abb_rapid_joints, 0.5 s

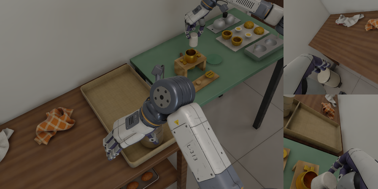R joints -46 65 70 85 92 -79 -36, 342 -682 215, 0 -1 -100, 99 13 0, 19, tips 15 23 124, 15 69 125, 7 44 69, -10 41 61, -22 40 55. L joints 91 1 -61 71 46 -100 57, 639 -57 370, 0 0 -100, -100 0 0, 96, tips 15 12 123, 21 -106 124, 4 -106 125, -13 -107 122, -28 -104 102. Torso joints 723. Base. Camera 582 300 965, 3 -66 -75, -99 8 -10
T_ROB_R: MoveAbsJ [-46.2,65.3,70.4,85.0,92.1,-78.6,-36.1], vmax, fine, tool0;
T_ROB_R: g_MoveTo 18.9;
T_ROB_R: Set_thumb [14.9,22.6,124.1];
T_ROB_R: Set_index [15.2,69.4,125.4];
T_ROB_R: Set_middle [6.6,43.5,68.6];
T_ROB_R: Set_ring [-9.7,41.0,60.9];
T_ROB_R: Set_little [-21.6,40.3,55.3];
T_ROB_L: MoveAbsJ [91.0,1.2,-61.0,71.3,46.5,-100.1,56.6], vmax, fine, tool0;
T_ROB_L: g_MoveTo 96.0;
T_ROB_L: Set_thumb [15.0,12.0,123.1];
T_ROB_L: Set_index [21.1,-105.6,124.2];
T_ROB_L: Set_middle [4.0,-106.2,125.3];
T_ROB_L: Set_ring [-12.6,-106.9,121.5];
T_ROB_L: Set_little [-28.2,-104.4,102.2];
Set_torso [723.2];
Set_base [0.0,0.0,0.0];

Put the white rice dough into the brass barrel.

T_ROB_R: MoveAbsJ [-44.9,65.8,65.2,85.3,94.6,-76.6,-40.5], vmax, fine, tool0;
T_ROB_R: g_MoveTo 4.4;
T_ROB_R: Set_thumb [15.1,26.6,123.4];
T_ROB_R: Set_index [15.4,65.1,124.7];
T_ROB_R: Set_middle [6.5,43.5,69.0];
T_ROB_R: Set_ring [-9.8,41.2,60.7];
T_ROB_R: Set_little [-21.3,40.3,55.3];
T_ROB_L: MoveAbsJ [91.0,1.3,-61.0,71.4,46.5,-100.0,56.6], vmax, fine, tool0;
Set_base [0.2,0.1,0.0];
